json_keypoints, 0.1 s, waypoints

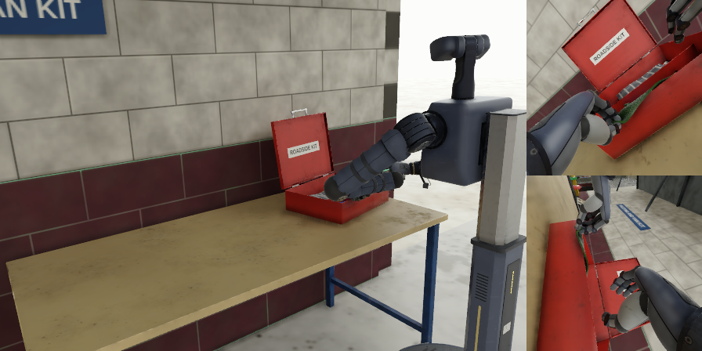R 534 -172 146, 80 24 -54, 12 83 54, 44, tips 15 18 124, 21 76 125, 4 76 125, -12 77 122, -27 79 109. L 477 40 105, 48 5 -88, -87 -9 -48, 0, tips 16 -45 122, 20 -58 125, 4 -56 124, -13 -53 122, -28 -54 109. Base. Camera -775 1375 697, 80 -54 -25, -56 -82 -4
{"right": {"points": [437.7, -201.4, 211.2, 530.3, -198.7, 128.6, 537.6, -145.7, 163.1], "thumb": [14.6, 17.5, 124.2], "index": [21.2, 76.1, 125.3], "middle": [4.0, 76.3, 125.3], "ring": [-12.3, 77.3, 122.0], "little": [-27.1, 78.6, 109.4]}, "left": {"points": [419.7, 34.4, 210.3, 468.3, 39.5, 100.3, 485.8, 41.3, 109.9], "thumb": [15.6, -44.6, 121.9], "index": [20.5, -58.3, 125.3], "middle": [3.7, -55.9, 124.3], "ring": [-12.6, -52.7, 121.7], "little": [-28.0, -54.0, 109.4]}, "base": [0.0, 0.0, 0.000]}

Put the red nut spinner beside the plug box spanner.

{"right": {"points": [459.0, -195.1, 230.1, 539.6, -199.9, 135.8, 558.1, -150.1, 170.4], "thumb": [14.7, 17.3, 124.2], "index": [21.2, 75.9, 125.2], "middle": [4.0, 76.0, 125.2], "little": [-27.2, 78.8, 109.4]}, "left": {"points": [420.5, 34.2, 210.5, 468.4, 39.5, 100.1, 485.9, 41.4, 109.6], "thumb": [16.3, -53.9, 118.2], "index": [20.0, -49.1, 122.1], "middle": [4.1, -53.8, 123.1], "ring": [-12.6, -53.3, 121.7], "little": [-28.0, -55.4, 109.4]}}
